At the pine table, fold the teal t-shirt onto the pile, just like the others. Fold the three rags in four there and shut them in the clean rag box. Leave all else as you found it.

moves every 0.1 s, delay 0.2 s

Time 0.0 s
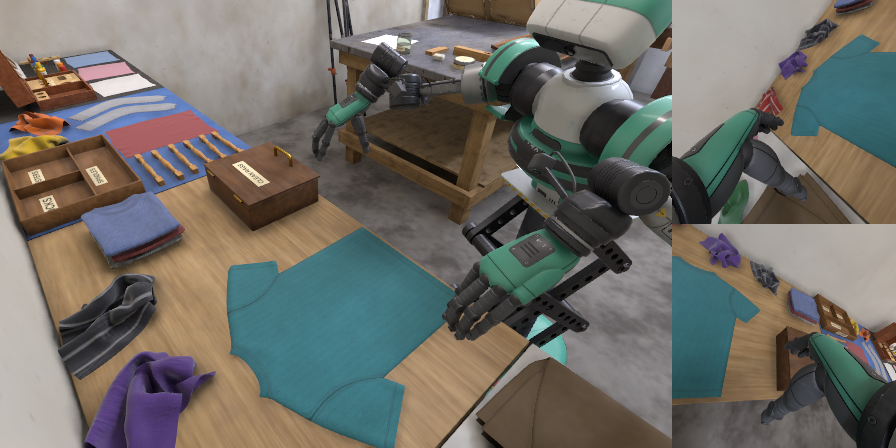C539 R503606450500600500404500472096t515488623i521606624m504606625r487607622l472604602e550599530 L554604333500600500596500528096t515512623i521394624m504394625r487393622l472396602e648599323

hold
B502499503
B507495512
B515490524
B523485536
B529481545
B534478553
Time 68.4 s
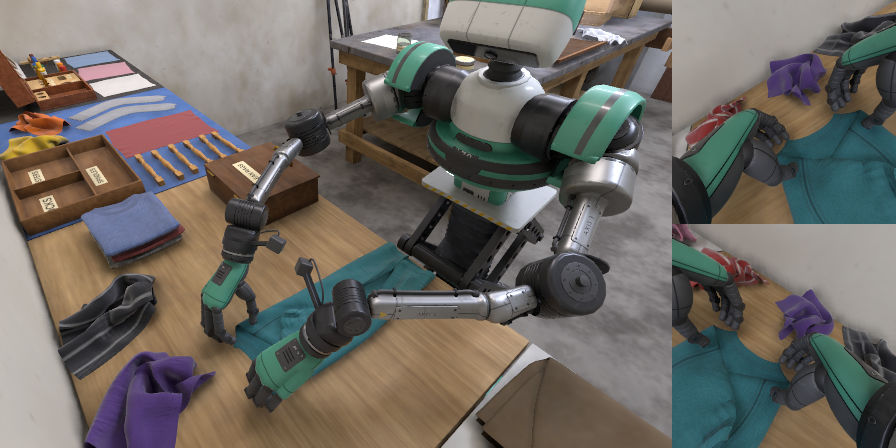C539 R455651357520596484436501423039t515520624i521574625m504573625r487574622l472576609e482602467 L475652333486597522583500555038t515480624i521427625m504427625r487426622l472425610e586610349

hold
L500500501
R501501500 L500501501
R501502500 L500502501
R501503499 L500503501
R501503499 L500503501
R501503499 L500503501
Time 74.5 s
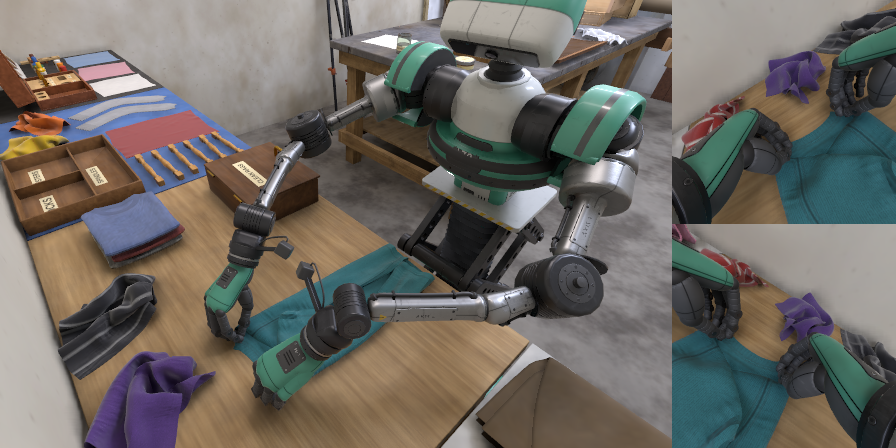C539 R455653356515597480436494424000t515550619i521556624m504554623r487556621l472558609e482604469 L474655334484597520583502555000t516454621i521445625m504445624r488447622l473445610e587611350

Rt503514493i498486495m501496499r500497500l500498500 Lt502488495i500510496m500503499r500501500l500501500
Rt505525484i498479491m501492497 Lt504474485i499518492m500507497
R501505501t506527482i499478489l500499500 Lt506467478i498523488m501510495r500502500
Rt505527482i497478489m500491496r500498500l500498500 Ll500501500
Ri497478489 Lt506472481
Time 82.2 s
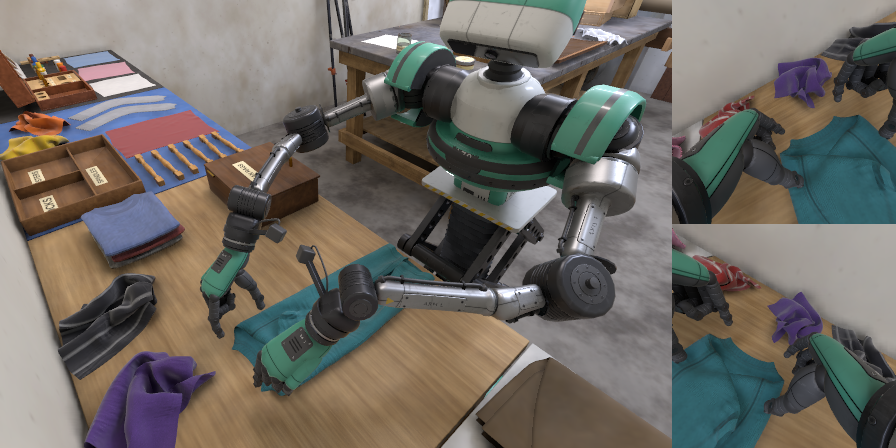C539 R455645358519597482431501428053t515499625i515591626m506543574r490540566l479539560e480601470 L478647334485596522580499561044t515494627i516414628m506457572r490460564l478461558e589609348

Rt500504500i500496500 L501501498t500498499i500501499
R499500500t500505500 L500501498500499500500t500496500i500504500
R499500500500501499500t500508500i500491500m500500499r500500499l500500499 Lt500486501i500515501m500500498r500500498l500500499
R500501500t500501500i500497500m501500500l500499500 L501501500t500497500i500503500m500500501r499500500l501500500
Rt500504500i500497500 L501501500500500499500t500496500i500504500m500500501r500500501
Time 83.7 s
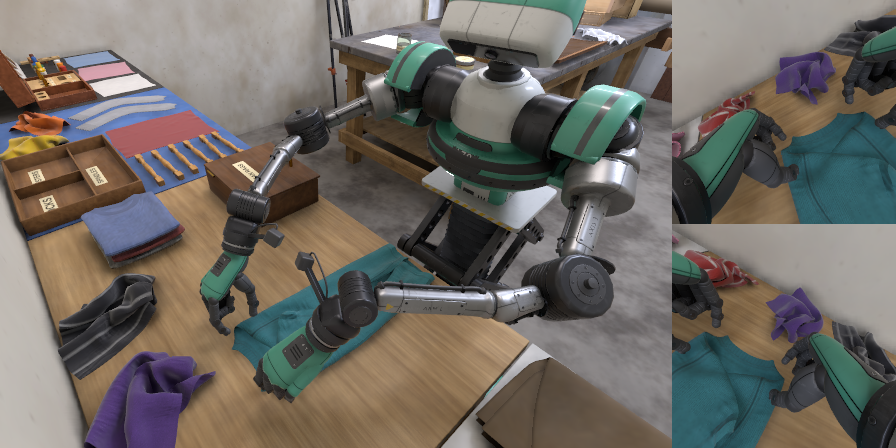C539 R454648359520596483429502429027t515517624i515575625m506543574r490540566l478540560e481601469 L478649332486596522578497562026t515482624i515425625m506457575r490460566l479461559e589610348

R501511500t500497501i500505501m500500501r500500501l500500501 L500511500t499502501i499497501m500500501r500500501l500500501
R501510500 L500510500
R500506500i499506501 L500506500
hold
hold
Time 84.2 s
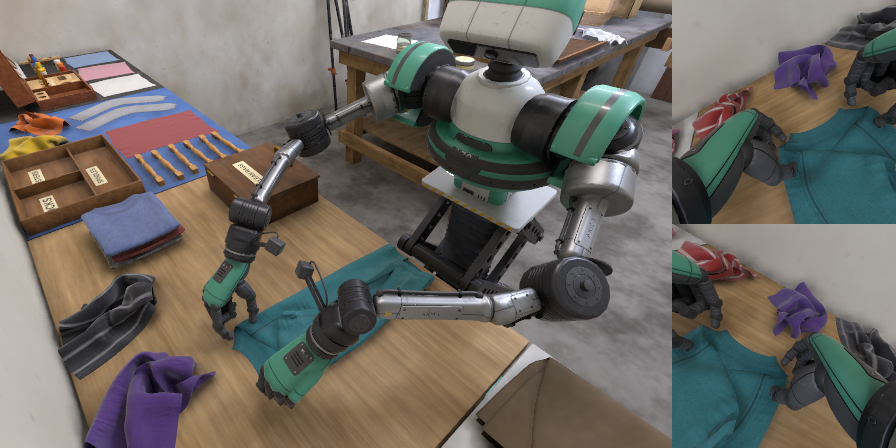C539 R454653359520596483429502429023t515520624i516574625m506543574r490540566l479539559e482603469 L478654332486597522578497563023t515480625i515427626m506457574r490460566l478461560e589611349

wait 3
R501501500 L500500500
R501502500 L500502501
R501503500 L500503501
R501503499 L500503501
R501503499 L500503501
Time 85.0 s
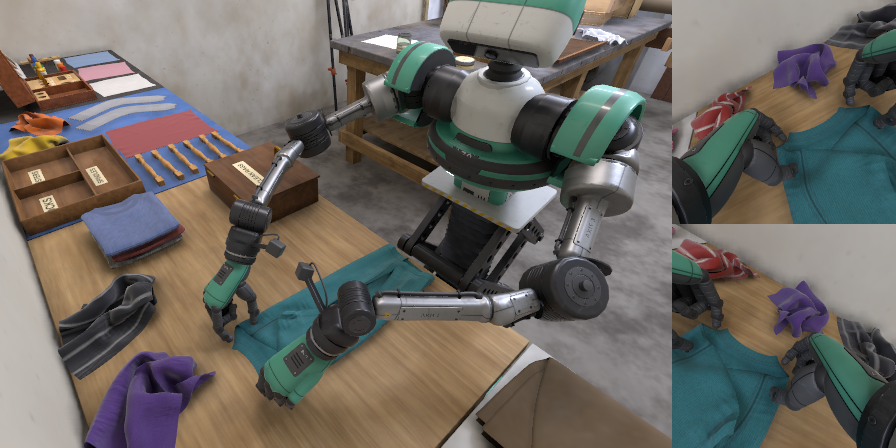C539 R455653359520596483429502429024t515520624i515575626m506543574r490540566l479539560e482604469 L478655332486597522578497563024t515480625i515426626m506457574r490460566l478461560e589612349

R501504500 L500503501
R501504500 L500503501t501501500
hold
L499504500
Ri500499500 Lt501501500
Ri500499499
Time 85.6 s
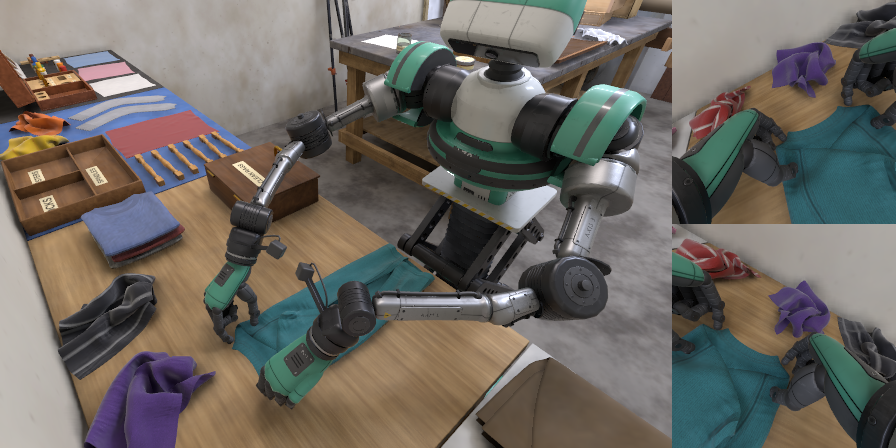C539 R455654358520596483429502429024t515520624i515575626m506543574r490540566l479539560e482604468 L478656333486597522578497563024t515480625i515426626m506457574r490460566l478461560e588612349

hold
Lt501501500
R500504500
Ri500500501
Rt501499500
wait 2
Rt500501500i500498500 Lt500497500i500503499
Rt500506500i500493499m500500499r500500499l500500499 L500504500t501493499i501509498m500500499r500500499l500500499
R501505500t501510499i501489498m500500497r500500497l500500497 Lt501483497i502518496m500500497r500500497l501500497
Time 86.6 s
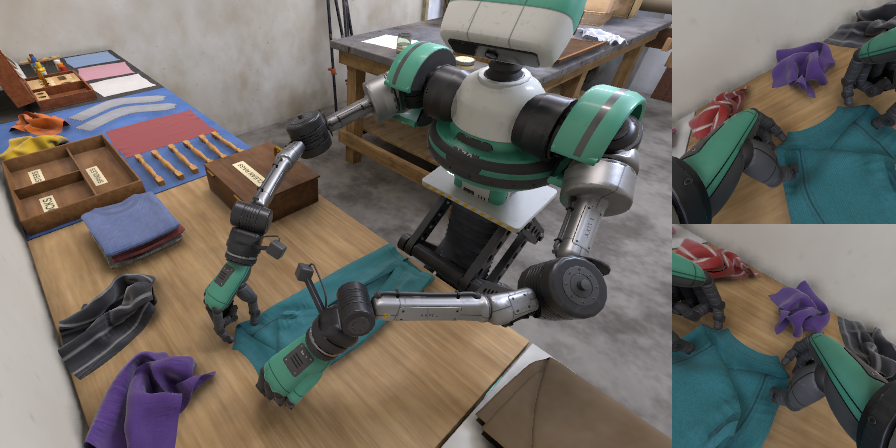C539 R455654358520596483429502429024t515519624i515574626m506543574r490540566l479539560e482604468 L478656333486597522578497562025t515481624i515426626m506457574r490460566l478461560e588612350

Rt500501500i500501500m500500501r500500501l500499500 Lt502476494i503523493m500500497
Ri500502500r500500501 Lt502472491i504525491m500500497r500500497l501499497
R499504500t500504500i500497500m500500501r500500501l501500501 L499503499t501483494i502514495m500500497r500500497l501500497
Rt500510498i501489498m500500497r500500497l501501498 Lt500492498i500506499m500500497r500500497l500500498
Rt500514497i501486497 L500503500t499496499i498501500m500500497r500500497l500500498
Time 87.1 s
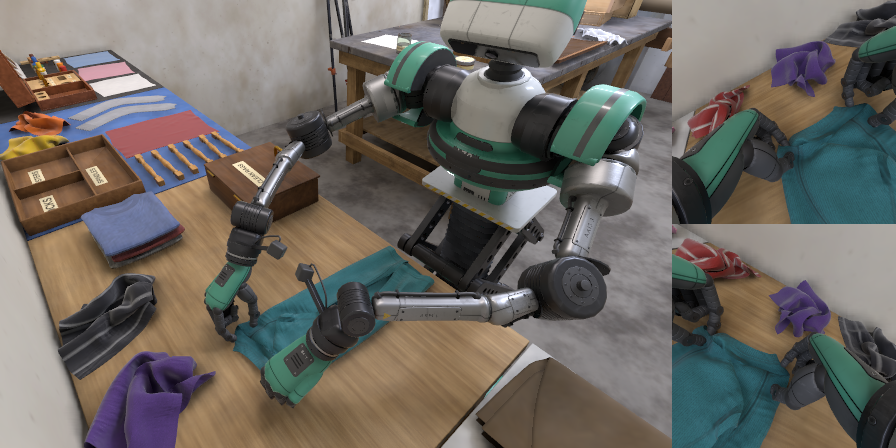C539 R455654358520596483429502429018t516523624i516569625m506543574r490540566l478539559e482604468 L478656333486597522578497562000t517464621i519447621m506457570r490460563l479460556e588612350

Rt500509498i501493498m500500497r500500497l501500497 L500504499t499498500i499500501m500500497r500500497l500500498
R499504500t499502500i500499500m500500497r500500497l501500498 L500504499t499501501i499498501m500500497l500499498
Rt499499501i499503501m500500497l500500498 Lt499502502i499498502r500499498
R500504500t499498501i499504501m500500497r500500497l500500498 Lt499503501i499498501m500499499r499498499l500499499
Ri499503501 Lt499503501i500498501m500499501r499499500l500499500
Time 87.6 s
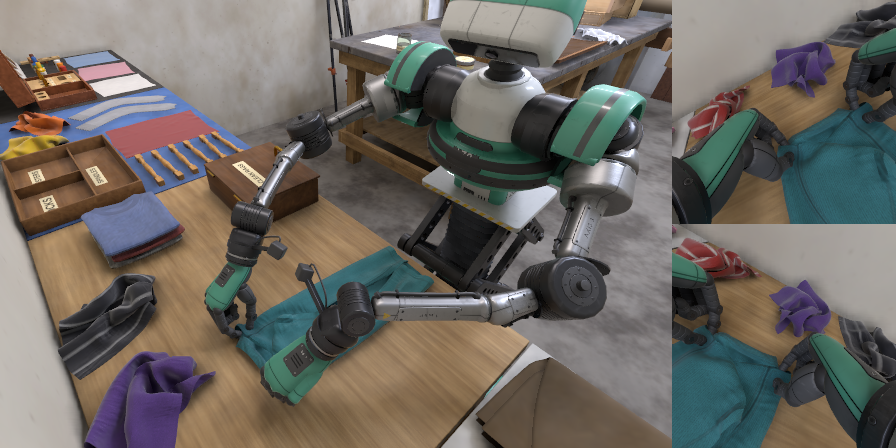C539 R455654358520596483429502429003t516533622i517558623m506543569r490540562l479539555e482604468 L478656333485597522578498563000t516464622i517444623m506456565r490460558l479460553e588613350

R500505500t499496501i499504501m500500501r500500501l500500501 Lt499505501i500496500m500500502r500500502l500500502
Rt499494502i499506502m500499504r500501504l500500504 Lt498507502i499493501m500503505r500501506l501502506
Rt499493502i500506501m500500507r500500504l500499503 Lt499509502i499493501m500500505r500501505l500501503
Rt499493502i500505501l501499503 L500505500t498510502i499495501m500499505l500500502
Rt499492501r500500502l500500502 Lt498510502m500499504r500500502l500500502
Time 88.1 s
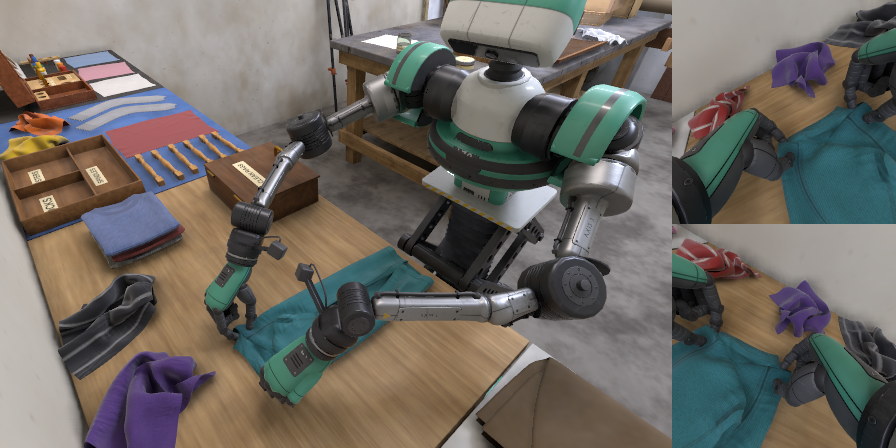C539 R455654358520596482429502429007t516531623i515564625m507542570r490540563l479539557e482604468 L478656333485597522578498563003t517465623i516437625m506458569r490460562l479461556e588612350

R500505501t499498501i499500500r500500502 Lt498503502i500501500m500500503r500500503l501501503
Rt499504500i500495499m500501499r500501501 L501505499t499497500i501506499m500500501r500500501l501500501
Rt500510498i501490497m500500497r500501498l501501498 Lt499491498i501511497m500500497r500499498l500499498
Rt500512497i502487497m500500497r500500497 L500505499t499490497i501511496r500500497l501500497
Rt500516495i502486496m500500497r500500497l501500497 Lt500486496i502513496m500500497r500500497l501500498
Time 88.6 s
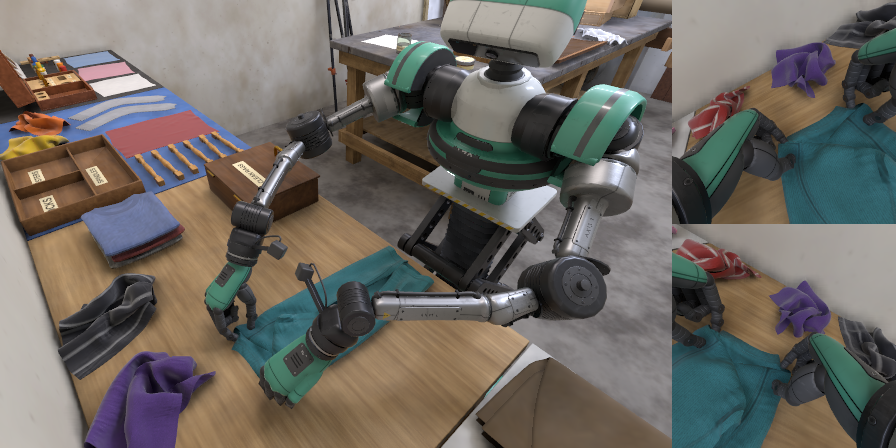C539 R455654358520596483429502429008t516531624i515564625m507544573r490540565l478539559e482604468 L478656333485596522578498562004t517466623i516438625m507456573r490460565l479461559e588612350

Rt500516494i502486495m500500497r500500497l500500498 Lt501484494i503515494m500500497r500500497l501500498
Rt501521491i503480491m500500497r500500497l500500498 Lt502476489i504522489m500500497r500500497l500500498
R499504500m500500497r500500497l500500498 L500504499t503470485i505528485m500500497r500500497l500500498
R499504500t500518493i501482492m500500497r500500497l500501498 Lt502472486i504526486m500500497r500499497l500500498
Rt500515494i497484493m500500497l500501498 Lt502474488i504525488m500500497l500499498
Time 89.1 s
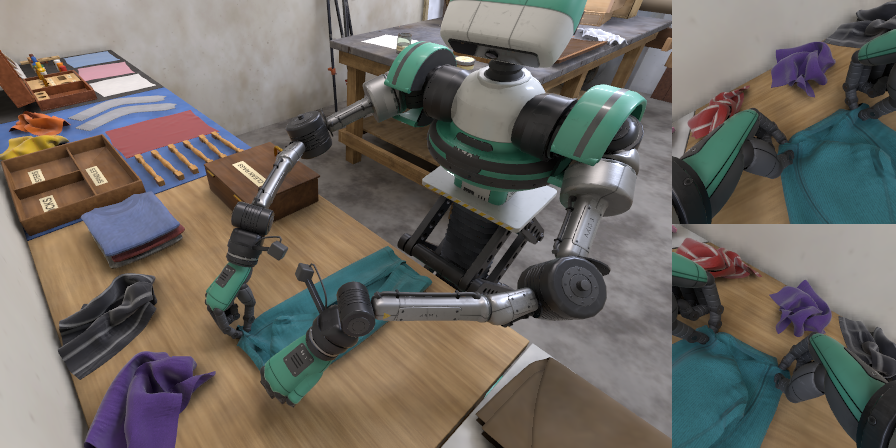C539 R455654358520596483429502429000t518540621i521556623m507543568r490540560l479540555e482604468 L478656333486597522578498563000t517460622i517444623m507456568r490460560l479460555e588612350

R499505500t500514495i499484494m500500497r499501498l500501498 Lt502477490i504523490m500500497r500499498l500499498
Rt502510497i502488496m500501498l500501498 Lt501481492i503519492m500499498r500499498
Rt503513495i503485494m500501498r500501499 L500505499t501478490i504522490l500499499
Rt502513495m500501499r500501499 Lt501478491i504521490m500499499r499499499l500499499
Rt503520492i503479490r500502499 Lt502470485i504529484
Rt504529485i505470483 Lt504462477i508537476r500499500
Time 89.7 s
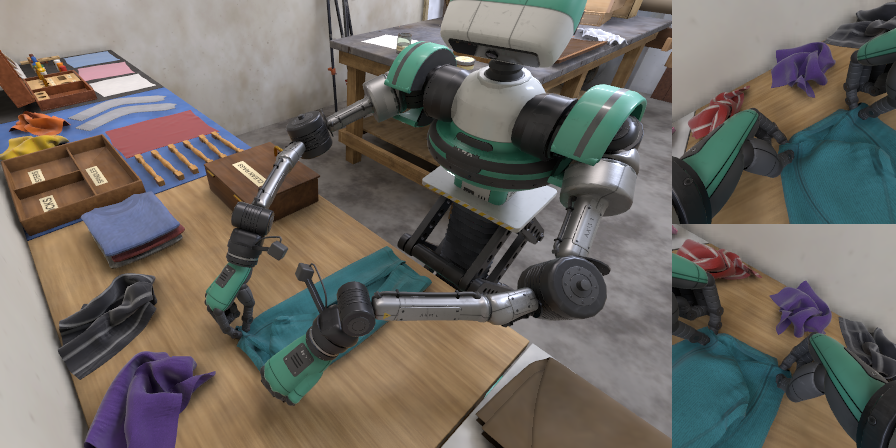C539 R455654358520596482429502429000t515541622i517557624m507544563r490541557l478541551e482604468 L478656333485597522578498563000t517460623i517444624m507455563r490458557l478459551e588612350

Rt505535480i505464477 Lt505461476i509538475
Rt505536478i505463476 L500505499
Lr500499499
Rt507536477i508462475
R499505501 Lt505461476
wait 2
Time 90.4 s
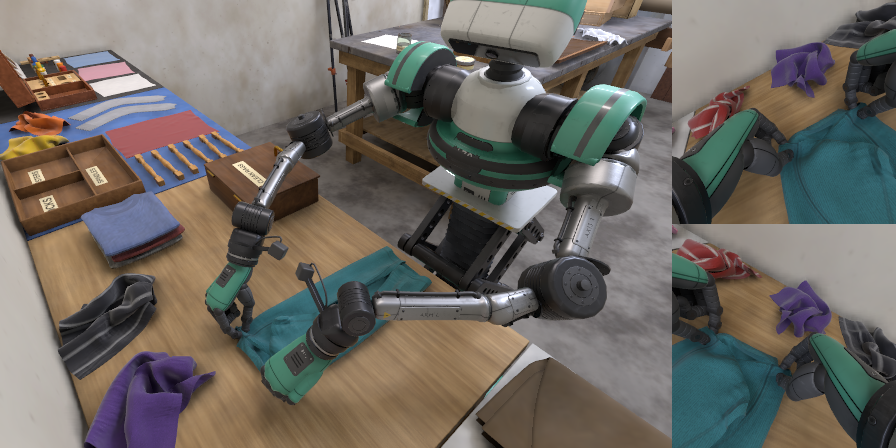C539 R456654358520596482429502429000t514542622i516557624m507545563r490543556l478542551e482604468 L478656333485596522578498562000t517459623i516444624m507455563r490457556l478458551e588613350

Li509539474
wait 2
R499500501500501501500 L501499499499500500500
R500493501499501502500 L502492499498500502500
R502483502498500503500 L503482501497500504500
R504475503497500505500 L505474503496500505500
R506472505496500506500 L507471505495500505500
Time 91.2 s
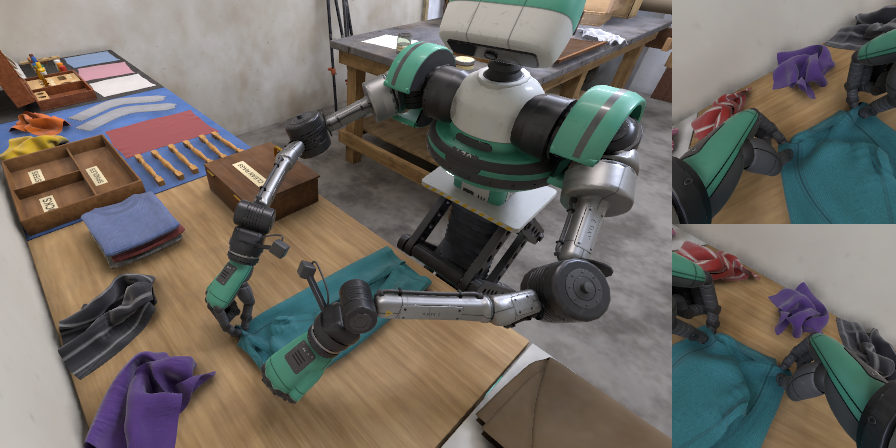C539 R455652358518597481429500430000t514542622i516557624m507545563r490543556l478542551e482604469 L478654333484597520578500563000t517458623i516443624m507455563r490457556l478458551e589613349

R508472505496500505500 L508472506495500505500
R509472506496500505500 L509473506496500505500
R510473507495500506500 L510474507496500505500
R512475508495500506500t507536478 L511475509496500506500
R513476509495500505500i509461475e496493516 L512476510495500506500e516497492
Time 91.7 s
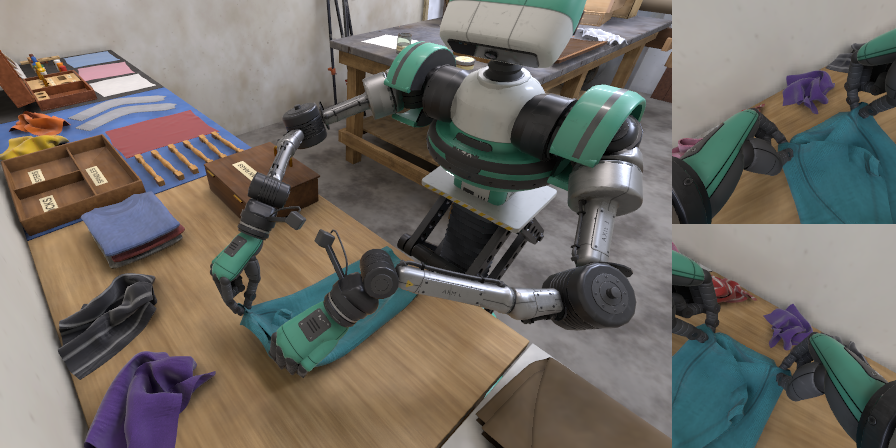C539 R459637361508596474429487431000t514542622i516557624m507545563r490543556l478542551e479602476 L481639335475596511577513562000t517458622i516443625m507455563r490457556l478458551e596612345

R514477510495500505500 L514477510495501506500
R514478510495500506500 L514478511495501506500
R516480511495500506500 L515479512495500506500
R517480512495499507500t507536477 L517480513495500506500
R518480513495499507500 L518481514495500506500
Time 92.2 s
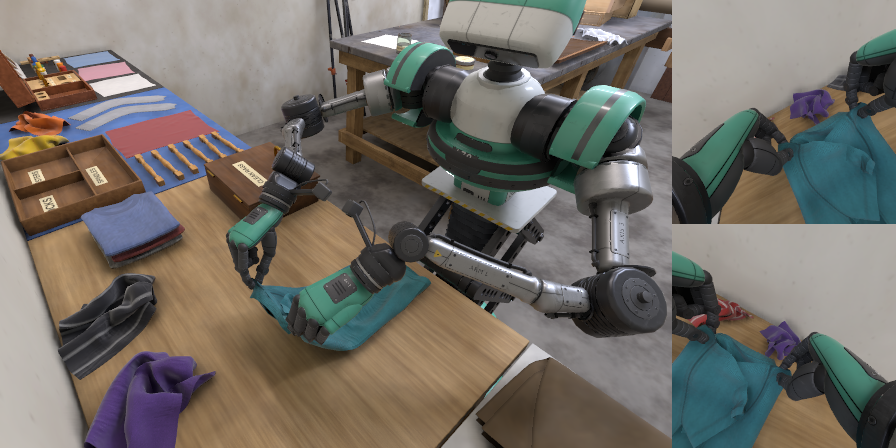C539 R465625366498593464431473433000t514543622i516558624m507545563r490543556l478542551e477599485 L488626341464593502575528560000t517458622i516443625m507455563r490457556l478458551e605611342

R518482514495500506500 L518482514495500506500
R516486512496500504500 L515486512496500505500
R512491508497500503500 L512491509497500503500
R506495504499500502500 L506495504
hold
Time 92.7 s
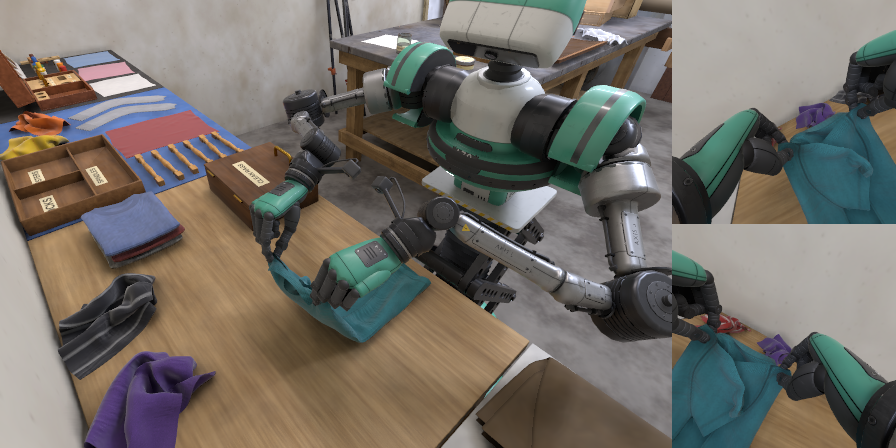C539 R474616373489589456435460436000t514543622i516558624m507545563r490543556l478542551e477599493 L496617347455589494571541557000t517458622i516443625m507455563r490457556l478458551e613612341

hold
hold
hold
L500500501500500501500
hold
hold
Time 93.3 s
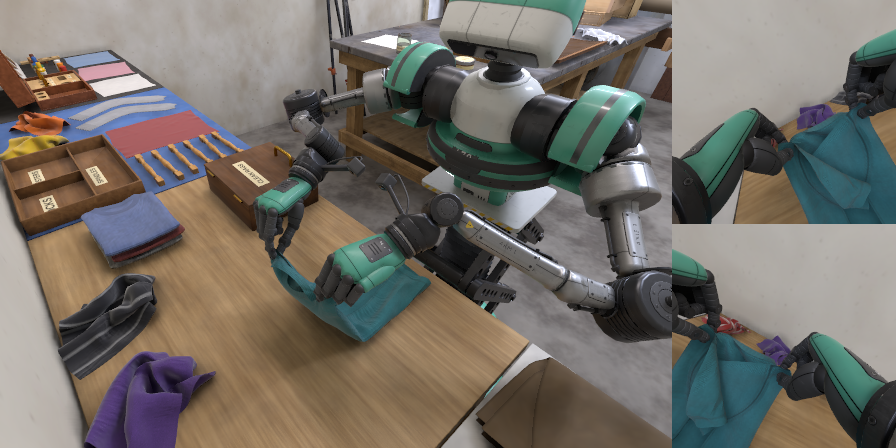C539 R474615373488589455435459436000t514543622i516558624m507545563r490543556l478542551e477599494 L497616348454589493571541557000t517457622i516443625m507455563r490457556l478458551e614612341

hold
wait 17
B497500500
B487500500
B471500500
B457500500
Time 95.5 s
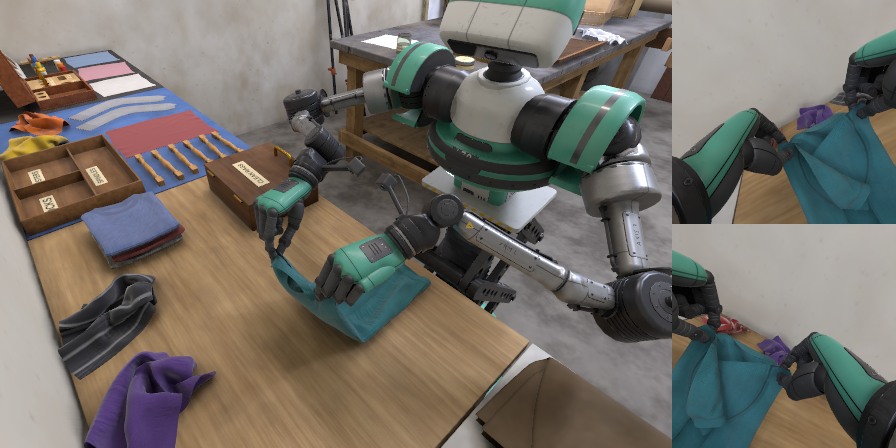C539 R474615373488589455435459436000t514543622i516558624m507545563r490543556l478542551e478599494 L497617348454588493571542557000t517457622i516443625m507455563r490457556l478458551e614612341

B447500499
B442500499
B443500500
B451500500
L499501498 B462500500
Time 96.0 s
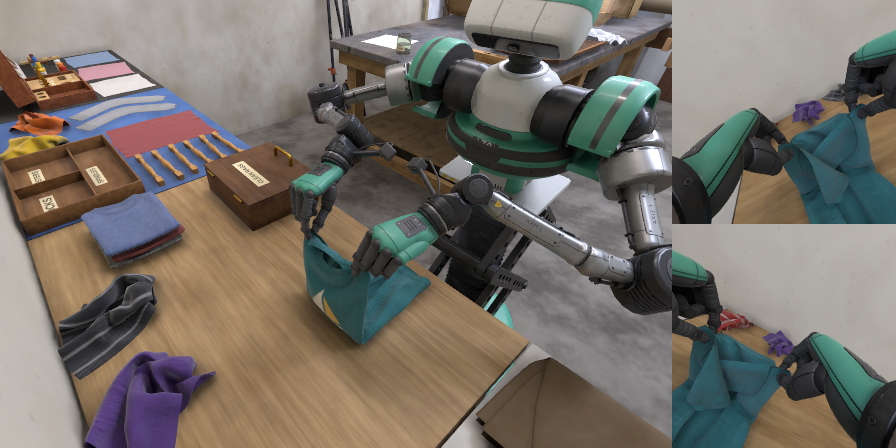C539 R492615389487589455435458436000t514543622i516558624m507545563r490543556l478542551e495599510 L514616364453588493571542556000t517457622i516443625m507455563r490457556l478458551e631612356

B476500500
hold
hold
hold
hold
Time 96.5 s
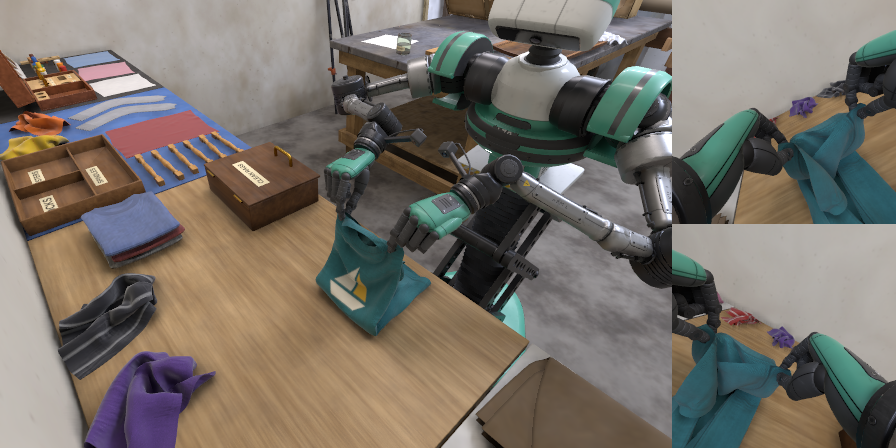C539 R506614401487588455435458436000t514543622i516558624m507545563r490543556l478542551e508599521 L528616376453588493571542556000t517457622i516443625m507455563r490457556l478458551e645612368

hold
hold
hold
hold
hold
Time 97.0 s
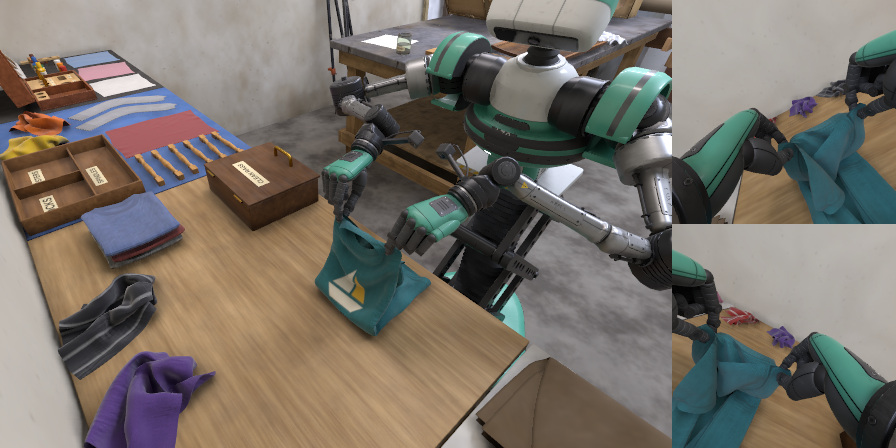C539 R505615400487589455435458436000t514543622i516558624m507545563r490543556l478542551e508599521 L527616375453588493571542556000t517457622i516443625m507455563r490457556l478458551e644612367

hold
hold
hold
hold
R504503503499500502500 L504503502499500502500
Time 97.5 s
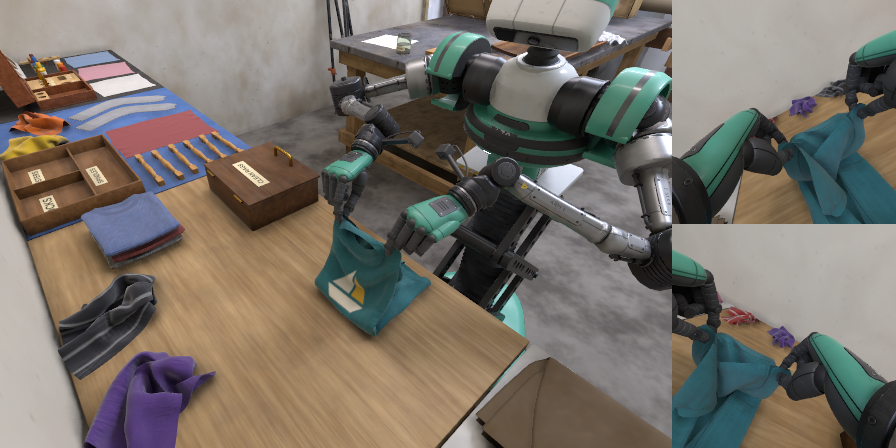C539 R504615400488589455435459436000t514543622i516558624m507545563r490543556l478542551e508599521 L527616375454588493571542556000t517457622i516443625m507455563r490457556l478458551e644612367

R509507506497500504500 L508507505497500504500
R514512509495500506500i509460474 L514512509495500506500
R518515511493499507500 L517516511494500507500
R519518512493499508500 L517518512494500508500
R517519512493500508500 L516519511494500508500
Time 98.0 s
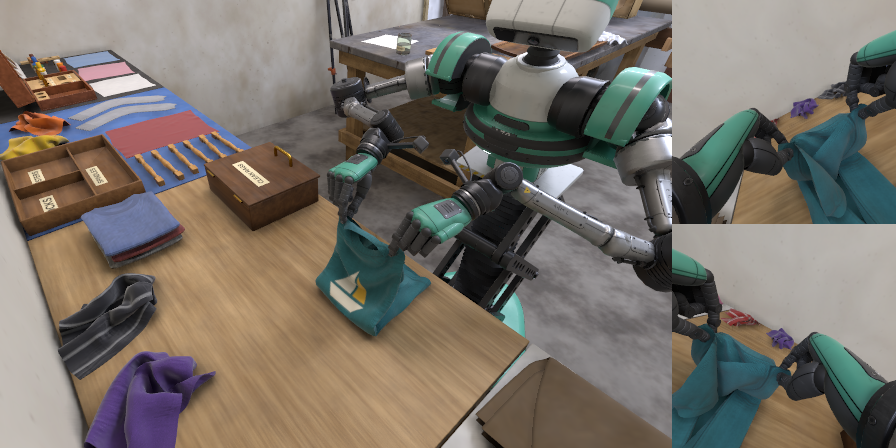C539 R507618402483586452437453438000t514543622i516558624m507545563r490543556l478542551e509601524 L529619376449585489569548554000t517457622i516443625m507455563r490457556l478458551e649614368

R516519511493500508500 L515520510493500508500
R515520510493499508500 L514520510493500508500
R514521510493499508500 L513521510494500508500e520510510
R513522510494500507500 L513522510495499508500
R513522510494500507500 L512522509494499507500
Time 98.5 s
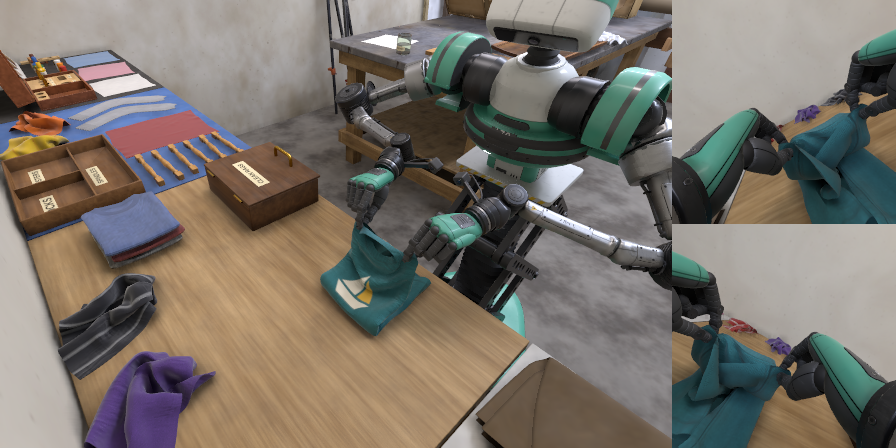C539 R516627408472576441446437445000t514543621i516558625m507545563r490543556l478542551e513609532 L537629382438576479561563547000t517457622i516443625m507455563r490457556l478458551e662621373

R512522509494500507500e509511507 L511522508494500507500
R509519507495500506500 L508519506495500506500
R506514504496500504500 L506514505497500504500
R503507502498500502500 L503507503498500502500
hold
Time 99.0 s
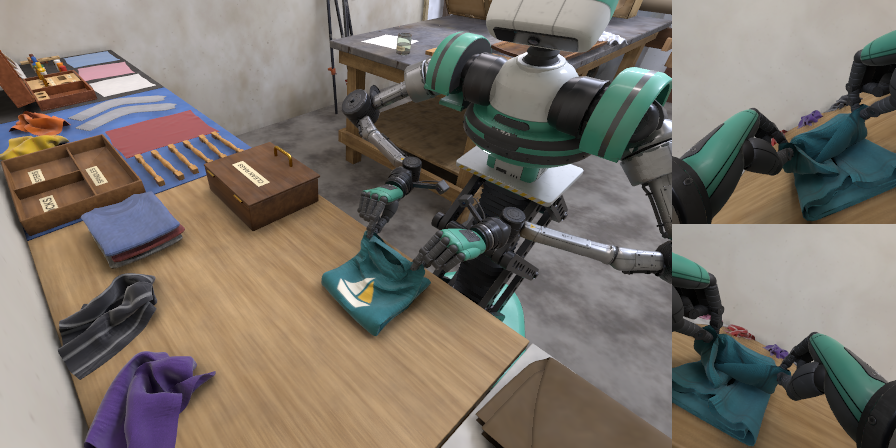C539 R522639413464565433454425452000t514544621i516558625m507545563r490543556l478542551e518616537 L543640387429565472553575540000t517457622i516443625m507455563r490457556l478458551e670626380

hold
hold
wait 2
R502501503499500501500 L503501501500500501500
R505503505499500502500 L506503503499500502500
R508506507498500503500 L508506506497500503500
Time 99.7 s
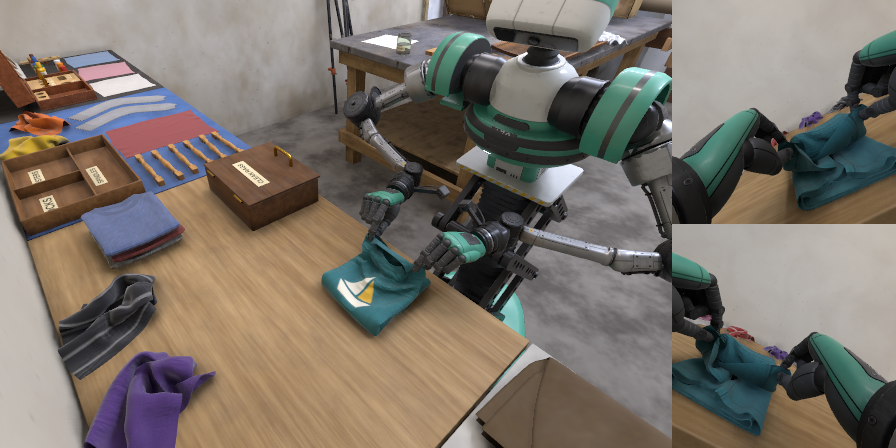C539 R522640413463563432456423454000t514544621i516558625m507545563r490543556l478542551e519617537 L544642387428563471551577539000t517457622i516443625m507455563r490457556l478458551e671627381

R510508509497500504500 L510508507497500504500
R509510509496500505500 L510509507497499505500
R509511508495500505500 L510510506496499505500
R508512508495500506500 L509512506495500506500
R507512507495499506500 L508513506495500507500
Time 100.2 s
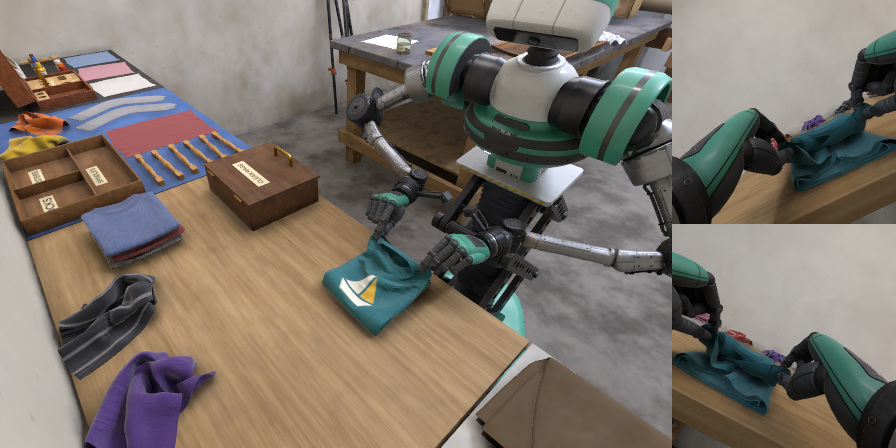C539 R526644417458557429461418458000t514544621i516558625m507545563r490543556l478542551e522619540 L548646391424557467546582535000t517457622i516443625m507455563r490457556l478458551e675628384

R506510506496499505500 L506511505495500506500
R504507504496500504500 L504508503496500504500
R502504502 L502505502
hold
Li509541473
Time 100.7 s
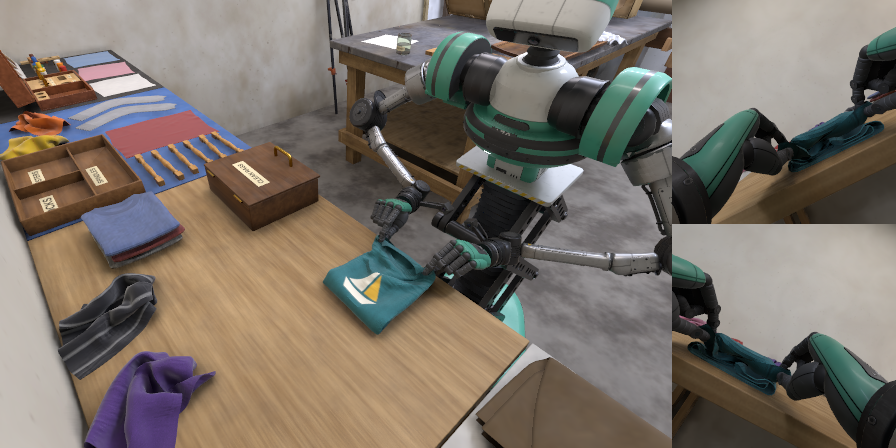C539 R529649420454547424468412465000t514544621i516558625m507545563r490543556l478542551e525622541 L552651393420547463539588527000t517457622i516443625m507455563r490457556l478458551e677631387

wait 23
R502500502 L502500501
R503500503t506534480i508462476r500500499 L503500501t504465478i509539475
R504501504t507535478i509460474 L504500502t504464477i509541474e501497497
R504501505t506533480i508462477 L504499503t504466479i509539476
R503500504t505527486i506468483 L503499502t503472485i507533483m500500499
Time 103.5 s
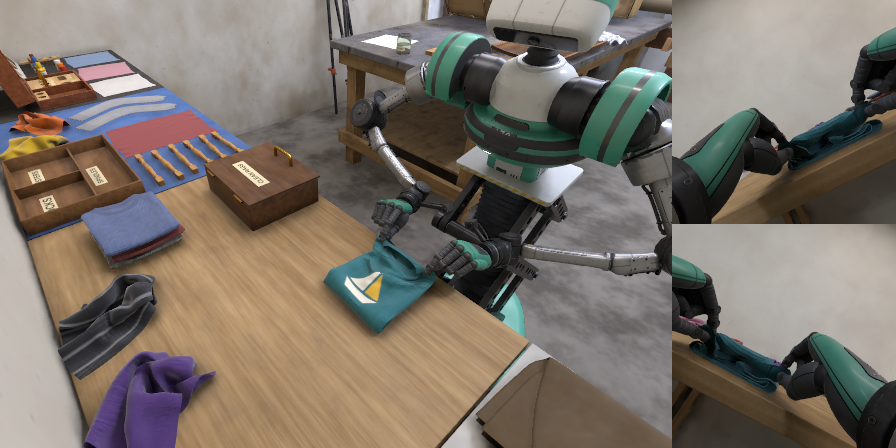C539 R530650421454547424468412465000t514544621i516558625m507545563r490543556l478542551e525623541 L552651393420547463539588527000t517457622i516442625m507455563r490457556l478458551e677631388

R502499502t504523489i505472486 L502499501t502476488i506529486
R501498500t504516493i504478491m500500502r500499502l500500501 Lt500483492i504522490m500500502r500501502l500501501
R501497500t502502499i501492497m500500504r500498507l501498505 L501498500t499496498i502509497m500501504r500502506l501502505
R500497500t501490502i499503500m499499509r500498506 L501497500t498509501i499496500m499501508l500501505
R500497500t501490502r500499503l501498506 L501497501i498497500r500502507l501501506
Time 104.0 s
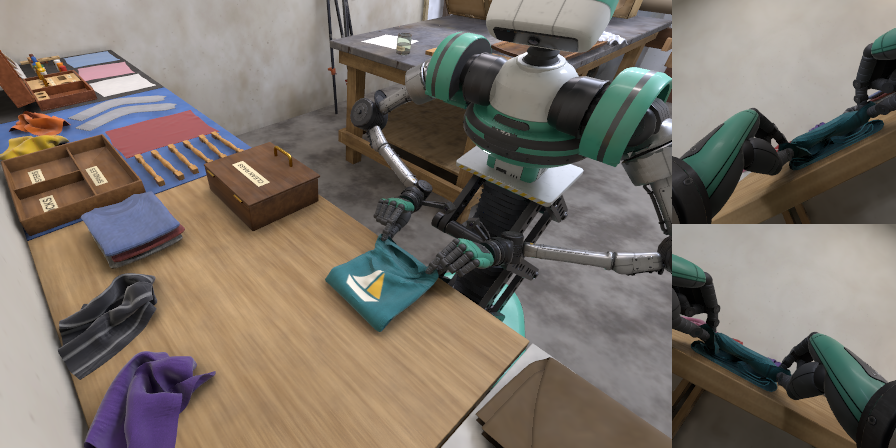C539 R531650422454547424468412465000t514543622i516558625m507545563r490542556l478542551e525623542 L553651394420547463539588527000t517458623i516443625m507455562r490457556l478459551e678630387

R501498500t501486502i499509501r500499503 L500498501t498512501i498491500
R502498502t500494501i499504501m500500502r500499503l500500503 L502498501t499506501i499496500m500500502l501501503
R507499507t500495500i500505500m500500502r500500502 L508499505t500505500i500495500m500500502r500500502
R512500512t500499500i500502500r500500502 L515500511m500500502l500500501
R518501518t500498500i500503500m500500501e502497508 L522501516t500503500i500497500m500500502
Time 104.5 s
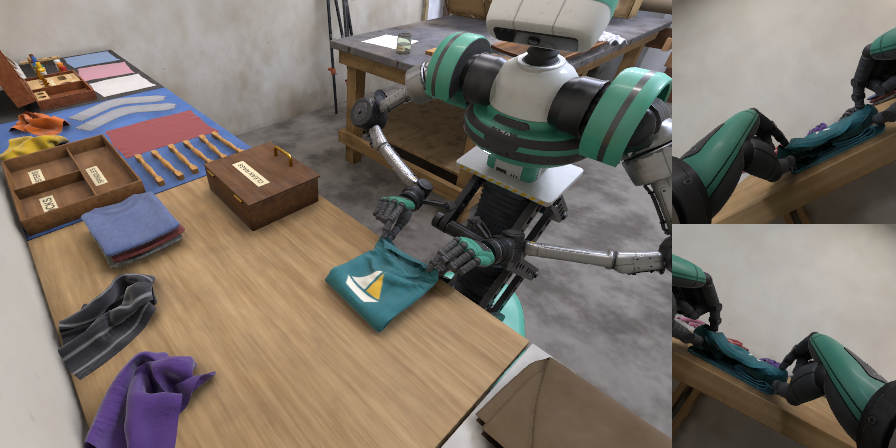C539 R531648423454547424468412465010t515529625i515564625m506544572r490540564l479539559e525622542 L554650394420547463538588527009t515471624i515437625m506456571r490460565l479461559e679629387

R519499520t500498500r500500501 L525499515t500503500i499497500m500500502
R507489511t500498500i500503500 L517491504
R493480500501500501500t500498500 L505482490t500502500i500497500
R484474491502499501500t500498500 L497475481499501498500
R481474487503500499500 L494474476500500497500
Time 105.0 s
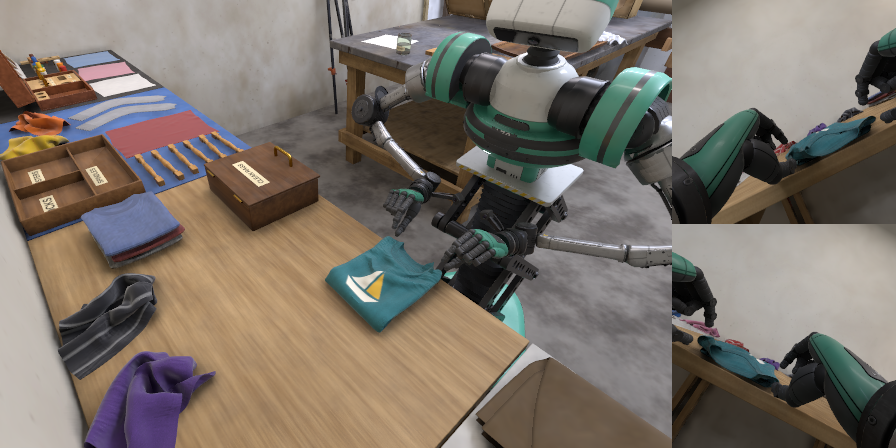C539 R538647431454547424468412465014t515526624i515567625m506544574r490540566l479539559e526620547 L564649400420547463538588527015t515474624i515433625m506456574r490460566l479461560e685626387

R480478483505502496500 L492478474502499494500
R481484480508503494500 L490483472504498491500
R481488477509504493500e489499480 L487486471505497489500
R481490475510504492500 L485487470505497488500
R482492474510504492500 L485489469505497488500e488486485
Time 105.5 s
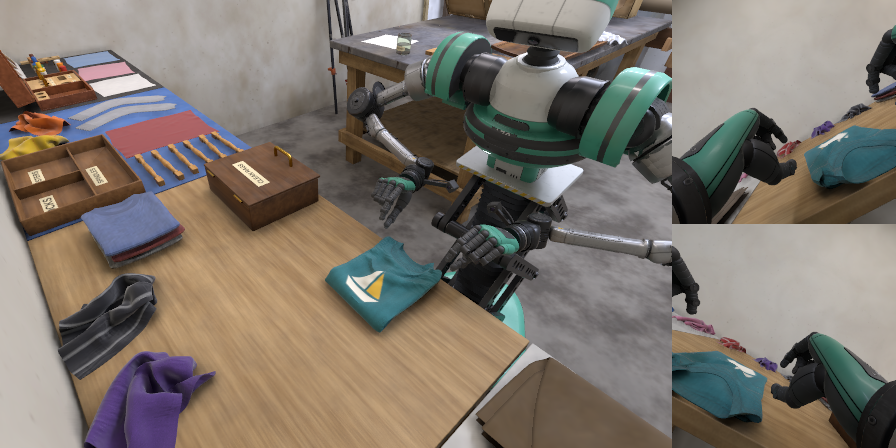C539 R530636424455553428466415460017t515524624i516568625m506544574r490540566l479539560e522616545 L561638389423553464544585529017t515475624i515431625m506456574r490460566l479461560e686617380

R483493475510504492500 L487490469505497488500
R484492476510504492500 L489489470505497488500
R486492478511504491500 L492488472506498488500
R488492479512504490500 L494488472506499487500
R489493479512503490500e491493466 L495488472506499486500
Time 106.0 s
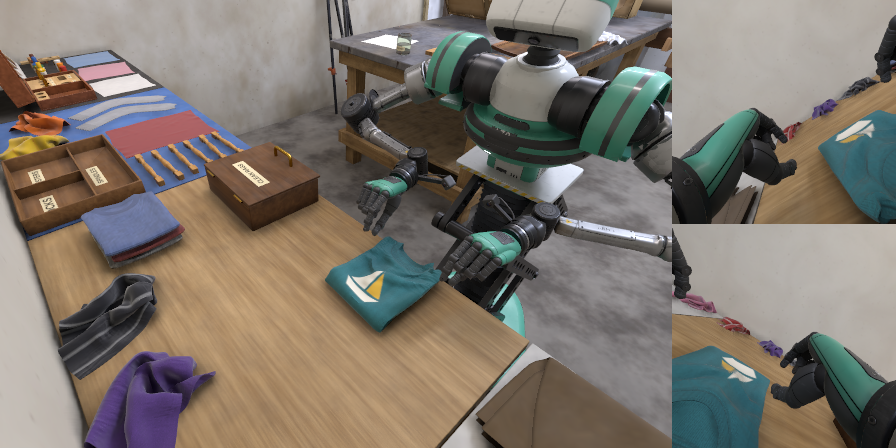C539 R520631410459572444450431447017t515524624i516568625m506544574r490540566l479539560e517617530 L554632371440572466560569541017t515475624i515431625m506456574r490460566l479461560e680610373

R490493479512503489500e491491465 L496487472507499485500
R490493480513503489500e494491464 L498487472507500485500
R492493480513503489500e497490463 L499487472507500486500
R493493480513503490500 L500487472507500486500
R494494481513503490500 L501487473506500486500
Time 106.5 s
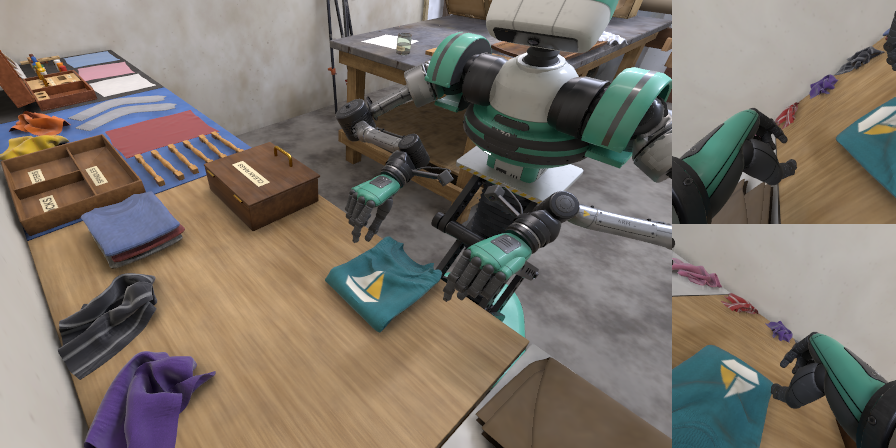C539 R514628399471589465436455438017t515524624i516568625m506544574r490540566l479539560e513613512 L553626356461589475573546550017t515475624i515431625m506456574r490460566l479461560e675602367

R495495482512503490500 L502487474506500486500
R496496485509503492500 L502489479505500488500
R498497490507502494500 L503492485504500492500
R499498495 L502496493502500496500
R500498499501501499500 L501498498
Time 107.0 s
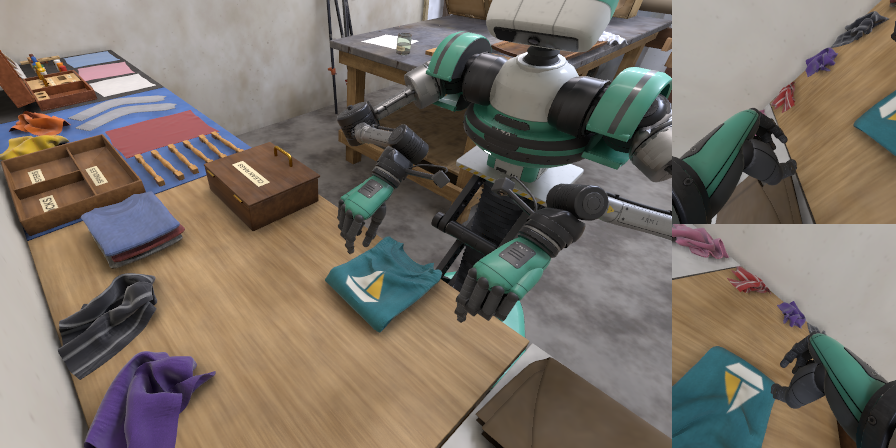C539 R512626390487598488427482434017t515524624i516568625m506544574r490540566l479539560e514608493 L555619342483598487582521554017t515475624i515430625m506456574r490460566l479461560e666597363

hold
hold
Ri499501500
Rt500496501i500506501m500500504r500500501
Rt500485502i500518502m499505522r499499514l500499504
Rt500473501i501527501m498527543r498511539l501500525
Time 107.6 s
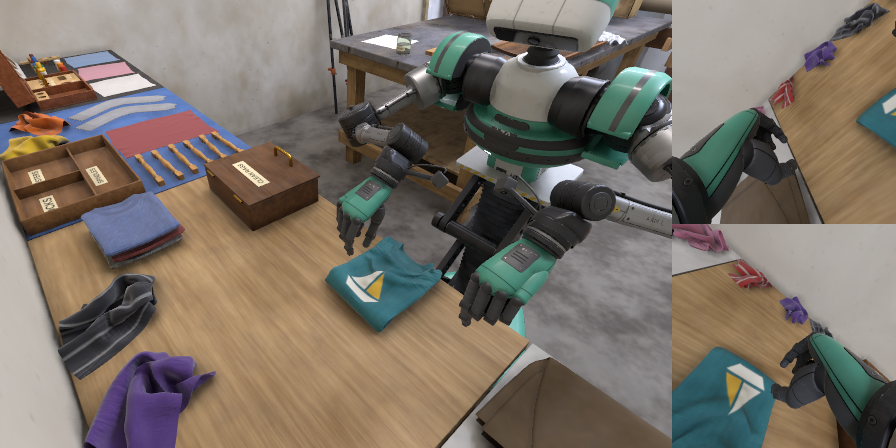C539 R512626389490599491426486434017t515524624i515569625m506544574r490540566l479539560e515607490 L556618340487598489582517554017t515475624i515430625m506456574r490460566l479461560e665596362

Rt500470498i504525499m497551544r497540552l497523546
Rt500479496i506518496m499554525r498564538l492558538
R500500500m500536506r499548515l492561515
Rm501516500r500526500l496535498
Ri500502500r500511498l500512495
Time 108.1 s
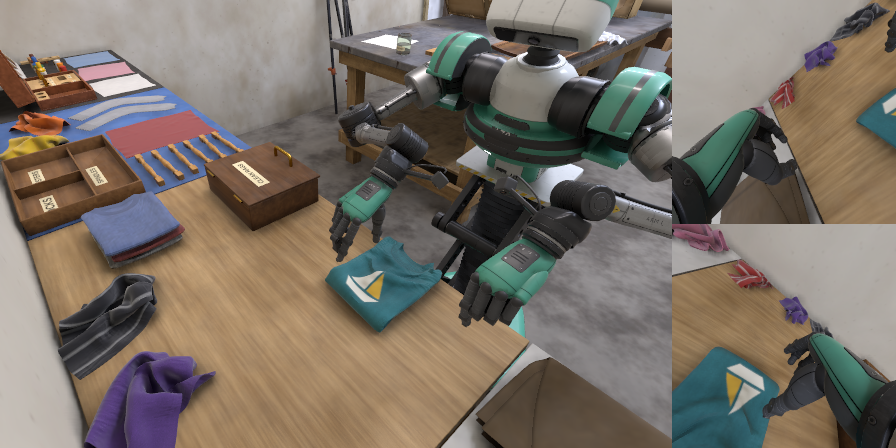C539 R512626389490599491426486434089t515492624i519601626m503591626r487577622l475564607e515607490 L556618340487598489582517554017t515475624i515430625m506456574r490460566l479461560e665596362

Rm500502500l501506497
hold
R500500499t500506502i500493502m500495500r500496500l500501500
R500501495501500499500i500495502l500498501
R499502491502500497500t500507501i500494500r500496500l500497502
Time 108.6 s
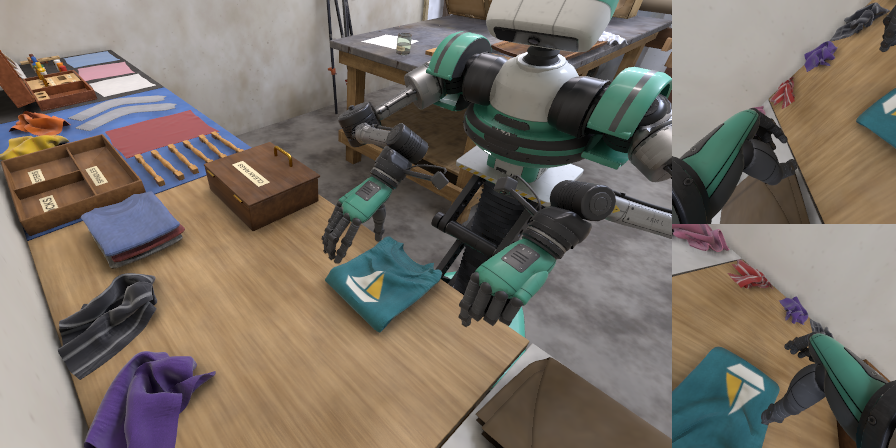C539 R512626389490599491426486434096t515488623i521606624m504607626r487606622l472601604e515607490 L556618340487598489582517554017t515475624i515430625m506456574r490460566l479461560e665596362

R498503487503500496500i500496500m500496500r500496500
R497505485504501496500t500504500i500496500r500496500l500498501
R498507485504501496500t500503500i500497500m500496500r500496500l500497502
R498508487503501496500t500505500i500496500m500496500r500496500l500495502
R498508488503501496500i500496500m500496500r500496500
